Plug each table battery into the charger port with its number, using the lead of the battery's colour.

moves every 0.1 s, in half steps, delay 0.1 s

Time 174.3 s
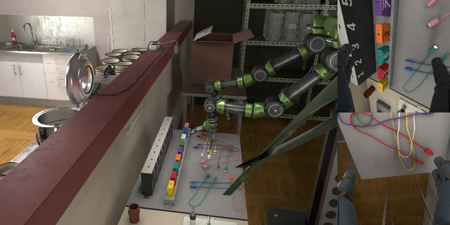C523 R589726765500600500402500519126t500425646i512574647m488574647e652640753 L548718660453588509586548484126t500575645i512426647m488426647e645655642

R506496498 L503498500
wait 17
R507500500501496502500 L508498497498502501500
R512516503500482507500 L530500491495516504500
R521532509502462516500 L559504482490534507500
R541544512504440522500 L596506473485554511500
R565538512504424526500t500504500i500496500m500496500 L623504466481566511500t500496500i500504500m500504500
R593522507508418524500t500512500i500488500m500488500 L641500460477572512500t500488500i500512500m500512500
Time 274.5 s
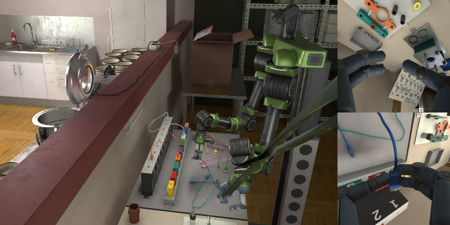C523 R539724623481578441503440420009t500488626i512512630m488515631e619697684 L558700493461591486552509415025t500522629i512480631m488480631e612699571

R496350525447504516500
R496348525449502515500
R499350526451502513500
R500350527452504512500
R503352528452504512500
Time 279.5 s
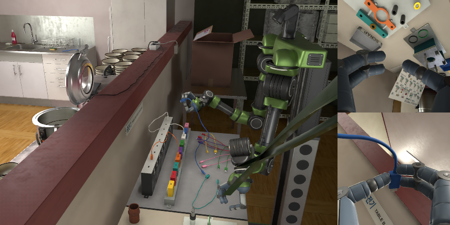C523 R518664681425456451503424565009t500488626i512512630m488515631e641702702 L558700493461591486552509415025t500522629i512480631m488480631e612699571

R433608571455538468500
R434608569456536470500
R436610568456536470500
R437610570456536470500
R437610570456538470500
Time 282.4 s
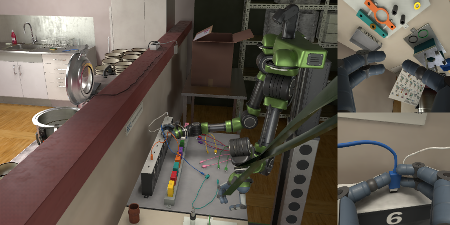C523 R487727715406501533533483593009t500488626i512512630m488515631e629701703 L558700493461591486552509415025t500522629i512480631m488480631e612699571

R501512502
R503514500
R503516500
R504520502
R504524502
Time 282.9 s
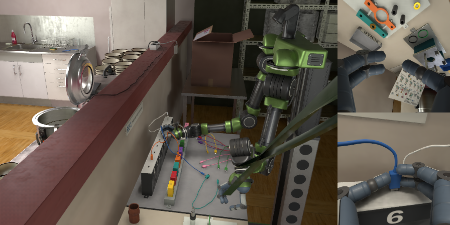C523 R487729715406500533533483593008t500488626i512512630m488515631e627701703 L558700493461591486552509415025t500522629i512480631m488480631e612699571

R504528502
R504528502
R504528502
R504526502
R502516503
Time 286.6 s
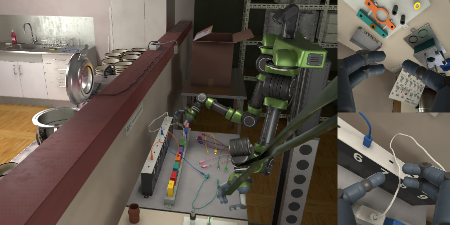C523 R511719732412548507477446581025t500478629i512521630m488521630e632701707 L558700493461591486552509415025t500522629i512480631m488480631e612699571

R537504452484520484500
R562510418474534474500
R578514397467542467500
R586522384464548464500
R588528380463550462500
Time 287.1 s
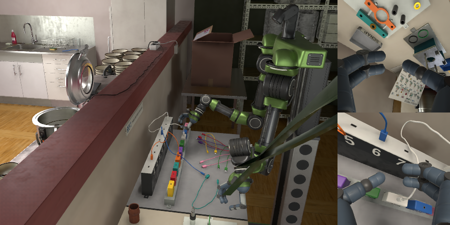C523 R521721719422561515487461591025t500478629i512521630m488521630e640702703 L558700493461591486552509415025t500522629i512480631m488480631e612699571

R585538382463552462500
R581546383462552461500
R575558385463552462500
R569566387463552462500
R563576388466552463500
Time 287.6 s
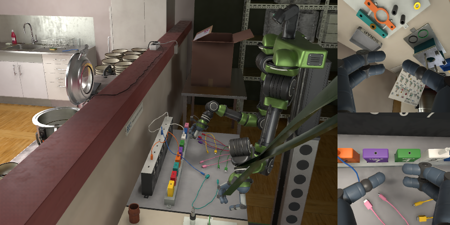C523 R537730695449583520515485598025t500478629i512521630m488521630e652702701 L558700493461591486552509415025t500522629i512480631m488480631e612699571

R555582389466552463500
R548588389467552465500
R542592391467554465500
R538594392470556465500
R531596396470556465500
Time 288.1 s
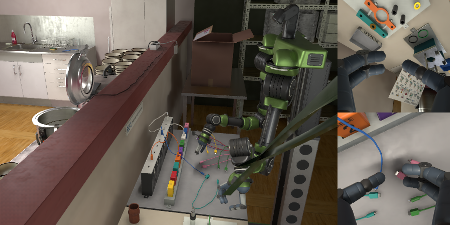C523 R548748671479597513549499587025t500478629i512521630m488521630e652702703 L558700493461591486552509415025t500522629i512480631m488480631e612699571

R525594415475554469500
R516584440480546472500
R510558466487532482500
hold
hold
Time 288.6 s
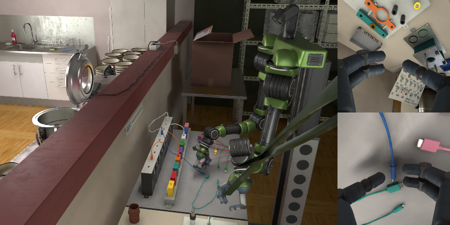C523 R552766656501600502574498567025t500478629i512521630m488521630e644702700 L558700493461591486552509415025t500522629i512480631m488480631e612699571

hold
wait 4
R502500503
hold
hold
R502498503
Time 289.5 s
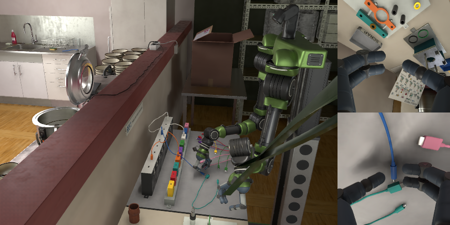C523 R552766657501600502575498567025t500478629i512521630m488521630e644702701 L558700493461591486552509415025t500522629i512480631m488480631e612699571

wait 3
R506512501500496500500t500501500i500499500
R507522500499494498500t500506497i500496498m500496498
R507532500499494498500t500501500i500499500m500499500
R503530500t500506497i500495498m500495498
R501532502500498500500t500500501i500499501m500499501
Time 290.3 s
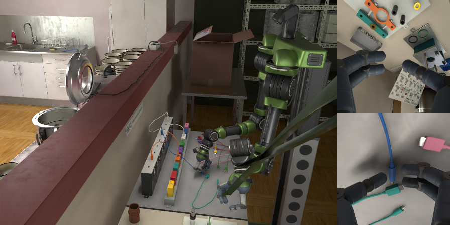C523 R553769657502600501573498568020t500482628i512518629m488519629e644702700 L558700493461591486552509415025t500522629i512480631m488480631e612699571

R501528502t500503499i500497500m500498500
R501522502t500498502i500501501m500500501
Rm500500501
Rt500497503i500501501
Rt500501503i500497501m500497501
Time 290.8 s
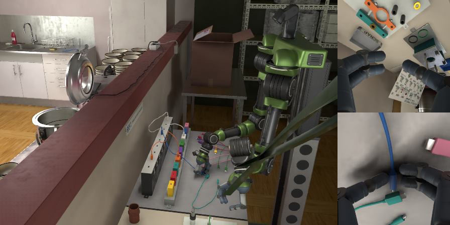C523 R553773656502600501572498569016t500484627i512517630m488517630e643702700 L558700493461591486552509415025t500522629i512480631m488480631e612699571

Rt500502503i500496501m500496501
Rt500502502i500495500m500495500
R506508505t500503502i500495500m500495500
Rt500503502i500495500m500495500
Rt500498502i500495500m500499500
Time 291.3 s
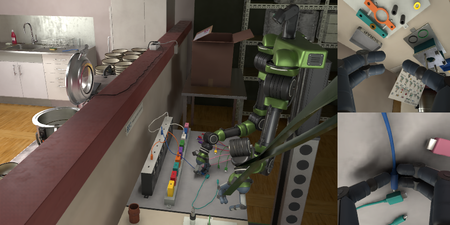C523 R552773656501600501572498569007t500488628i512512631m488513631e643702700 L558700493461591486552509415025t500522629i512480631m488480631e612699571

Rt500501500i500498499m500498499
Rt500507496i500493496m500493496
Rt500513493i500490494m500489494
Rt500513492i500489494m500488494
hold
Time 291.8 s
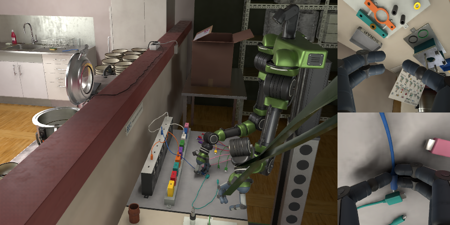C523 R552773656502600501572498569004t500489627i512510630m488511630e643702700 L558700493461591486552509415025t500522629i512480631m488480631e612699571

hold
R503474508499496506500
R499440516501490514500
R492404540502482530500
R488388565504478544500
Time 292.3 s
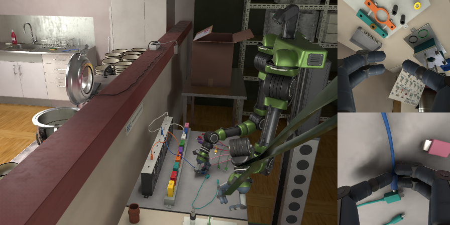C523 R552768658498600501570501571003t500490627i512510630m488511631e647702702 L558700493461591486552509415025t500522629i512480631m488480631e612699571

R483386589507476551500
R476388604511478553500
R471392610515482551500
R466396611518486549500
R465400612519488548500
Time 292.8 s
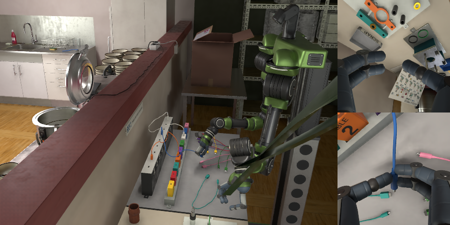C523 R547746676463593505555518582003t500490627i512510630m488511631e663701704 L558700493461591486552509415025t500522629i512480631m488480631e612699571

R462402611521490549500
R460402612521492549500
R459402611521494549500
R459402611522494551500
R458400609522494551500
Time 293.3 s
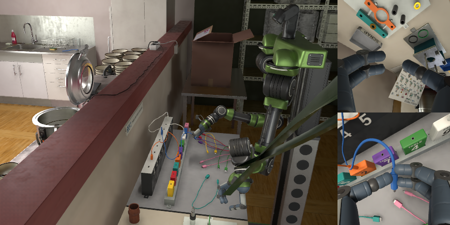C523 R539727697437577512544522587003t500490627i512509630m488511631e667700699 L558700493461591486552509415025t500522629i512480631m488480631e612699571

R459400608523496552500
R459396608524496554500
R465400609527496555500
R469406614530496555500
R474432625532494555500
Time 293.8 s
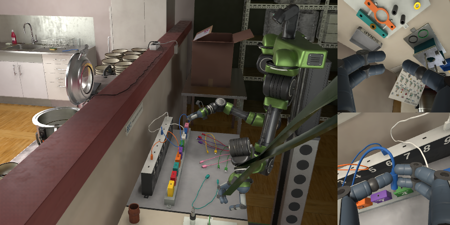C523 R529704721412543519531521593003t500490627i512509630m488511631e661701694 L558700493461591486552509415025t500522629i512480631m488480631e612699571

R478464634534494554500
R490518633534494547500
R499564622530496538500
R509606602524496527500
R516626584521496522500
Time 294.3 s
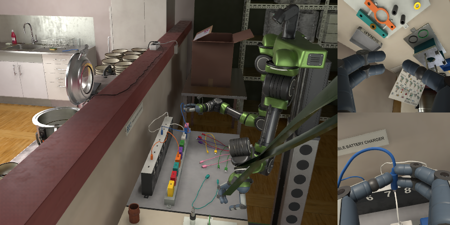C523 R525703747402507520521508597003t500490627i512509630m488511631e649702698 L558700493461591486552509415025t500522629i512480631m488480631e612699571

R523638567518496519500
R525640556519496516500
R523630542519496516500
R516608533518496514500
R511570519
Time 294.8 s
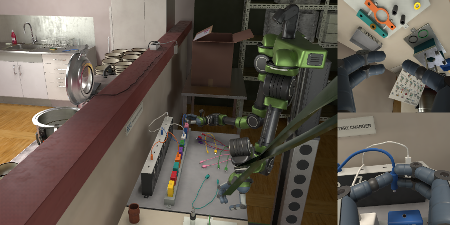C523 R529730759402491517517498598003t500490627i512509630m488511631e639702709 L558700493461591486552509415025t500522629i512480631m488480631e612699571

hold
hold
R502502499502500499500
hold
hold
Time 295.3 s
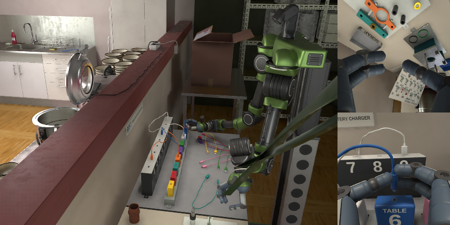C523 R530736761402488516516494598003t500490627i512509630m488511631e636701712 L558700493461591486552509415025t500522629i512480631m488480631e612699571

hold
R506510501500500503500
R510518500499500506500
R508522501
R503518500
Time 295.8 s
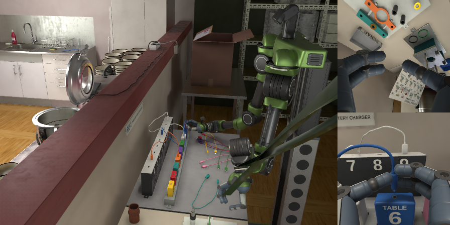C523 R530739761402486516516494598003t500490627i512509630m488511631e635701713 L558700493461591486552509415025t500522629i512480631m488480631e612699571

R498514501
R496512501
R498510501
R500512500
hold
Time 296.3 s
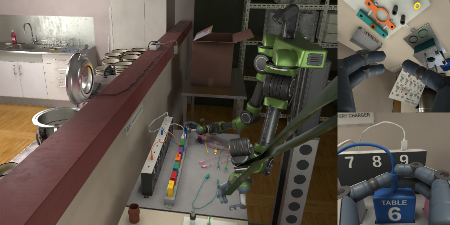C523 R530741761402485516516495598003t500490627i512509630m488511631e634701715 L558700493461591486552509415025t500522629i512480631m488480631e612699571

hold
hold
hold
R503510500
R503516500
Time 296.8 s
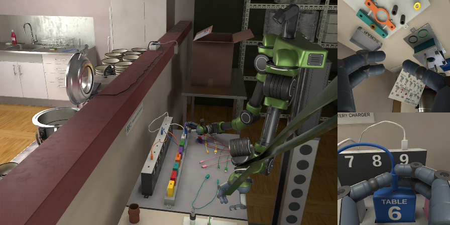C523 R530741761402485515516494598003t500490627i512509630m488511631e633701715 L558700493461591486552509415025t500522629i512480631m488480631e612699571

R503522500
R501524502
R501524502500500497500
R501526502498500494500
R502526499
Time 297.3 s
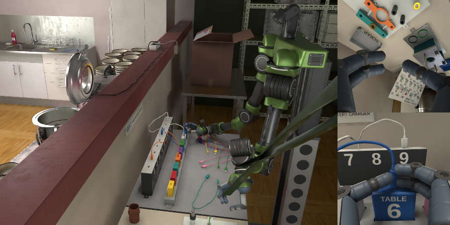C523 R530743761402485515516494598002t500491626i512510631m488510631e632700717 L558700493461591486552509415025t500522629i512480631m488480631e612699571

hold
R503510500
R503502500
R503500500
hold
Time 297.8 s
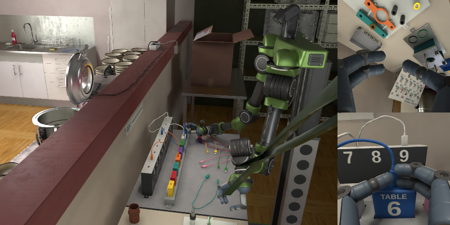C523 R529744761402487515516494599002t500491626i512509631m488510631e632700716 L558700493461591486552509415025t500522629i512480631m488480631e612699571

R503498500
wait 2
Rt500508496i500492494m500492495
Rt500507497i500493495
hold
Rt500504498i500496498m500496498
Rt500500499i500499500m500499500
R510496500498500494500t500499500i500502500m500501500
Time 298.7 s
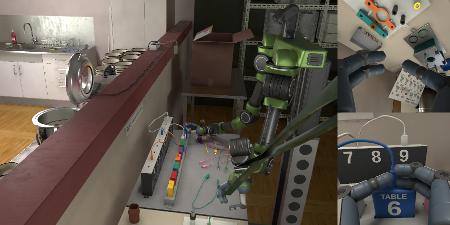C523 R530744761402487515516494599002t500491627i512509631m488510631e633700716 L558700493461591486552509415025t500522629i512480631m488480631e612699571

R525492497498500484500t500497500i500503500m500503500
R547486493496500474500t500496500i500505500m500504500
R566480489496500464500t500491501i500510500m500509500
R578476488493500456500t500492502
R582474488493500453500t500493502
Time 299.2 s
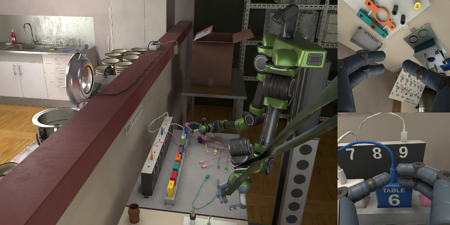C523 R535743760401500515515494599012t500486627i512514631m488515631e640702708 L558700493461591486552509415025t500522629i512480631m488480631e612699571

R581476489493502453500
R576476490493502456500t500498501i500501499
R560482491494502465500
R536488496496500478500
hold
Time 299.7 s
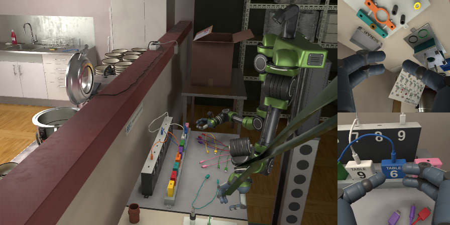C523 R551738758406532515514494599024t500479629i512520631m488520631e649702694 L558700493461591486552509415025t500522629i512480631m488480631e612699571

hold
R503500500
hold
hold
hold
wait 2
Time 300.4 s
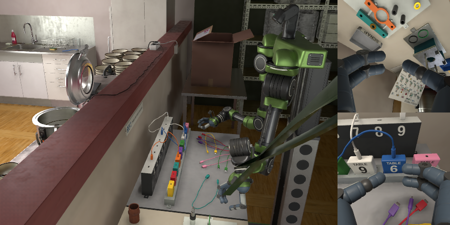C523 R553738757408536515514494599024t500479629i512520630m488520631e650702693 L558700493461591486552509415025t500522629i512480631m488480631e612699571

hold
R506502471503494493500
R508506440506486484500
R508512398510476473500
R508516374513470463500
R508520357515464459500
R509524351515462459500
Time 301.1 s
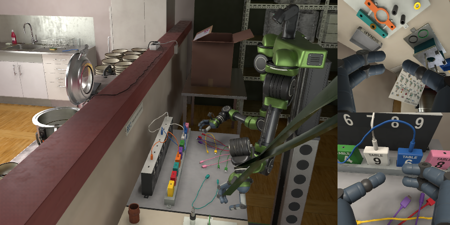C523 R554741741413549506500488599024t500479629i512520630m488520631e657701688 L558700493461591486552509415025t500522629i512480631m488480631e612699571

R507524352515460459500
R505526353515460459500
R504526352517460458500
R504526352517460458500
R506524350517458458500
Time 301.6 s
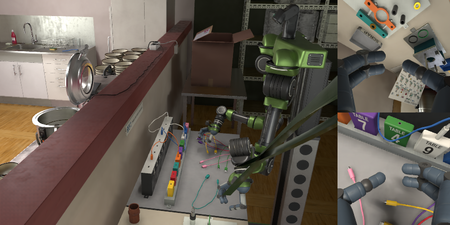C523 R555747710432573492468481593024t500479629i512520630m488520631e664700692 L558700493461591486552509415025t500522629i512480631m488480631e612699571

R507522349517458458500
R507522349518458460500
R509524348520458459500
R509524348520458459500
R509526348520460459500
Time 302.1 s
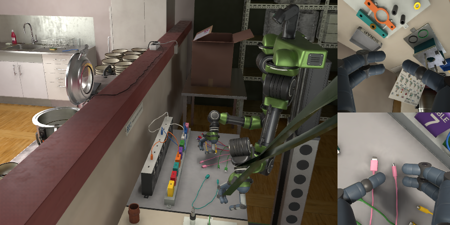C523 R556752682456589487441482579024t500479629i512520630m488520631e657702701 L558700493461591486552509415025t500522629i512480631m488480631e612699571

R509534348520460459500
R509544355522460459500
R508554381524462461500
R506558412523468464500
R505544449516478474500
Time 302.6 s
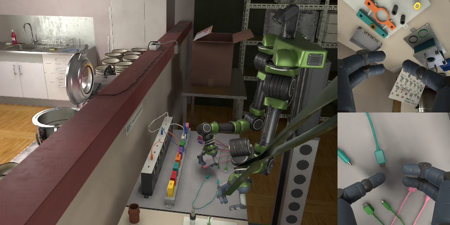C523 R559760652486599495418492557024t500479629i512520630m488520631e633701696 L558700493461591486552509415025t500522629i512480631m488480631e612699571

hold
hold
hold
hold
hold
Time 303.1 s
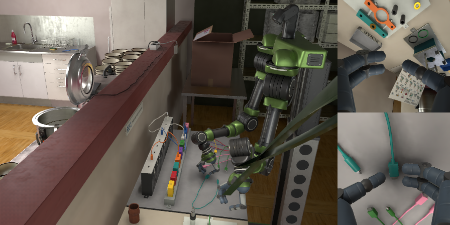C523 R559766646498600501412498548024t500479629i512520630m488520631e623699690 L558700493461591486552509415025t500522629i512480631m488480631e612699571

hold
hold
R500498503
R500498503
hold
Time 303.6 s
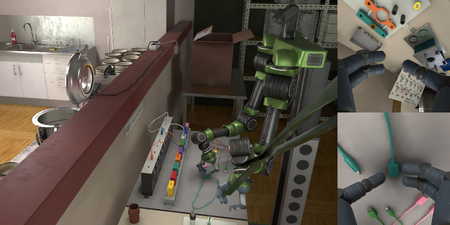C523 R559766646498600501412498548024t500479629i512520630m488520631e623699690 L558700493461591486552509415025t500522629i512480631m488480631e612699571

hold
hold
R503512500501498502500
R503524500501496502500
R503534500
R503532500
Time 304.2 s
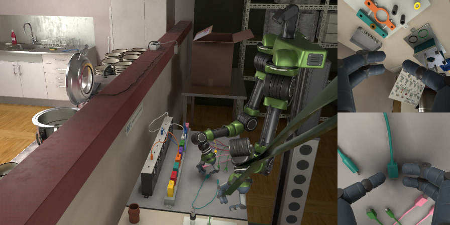C523 R559767646498600501412497547024t500479629i512520630m488520631e622699690 L558700493461591486552509415025t500522629i512480631m488480631e612699571

R503528500
R503522500
R501514502
hold
hold
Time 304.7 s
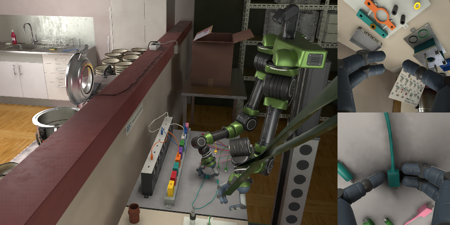C523 R559773645497600501412497547024t500479629i512520630m488520631e621699690 L558700493461591486552509415025t500522629i512480631m488480631e612699571

Rt500503501i500496501m500495500
Rt500504501
Rt500504501i500495500m500495500
Rt500504501i500494500m500494500
Rt500504500i500494499m500494499
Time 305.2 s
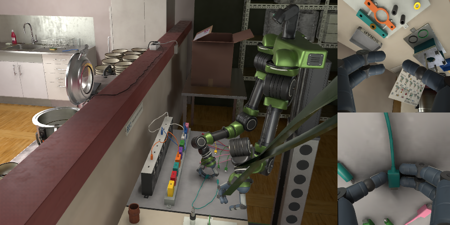C523 R559773645497600501412497547016t500483629i512516631m488516631e621699689 L558700493461591486552509415025t500522629i512480631m488480631e612699571

Rt500499500i500495499m500500499
Rt500503498i500498498m500497498
Rt500510494i500494496m500492495
Rt500515490i500491494m500487493
Rt500515490i500489494m500487493
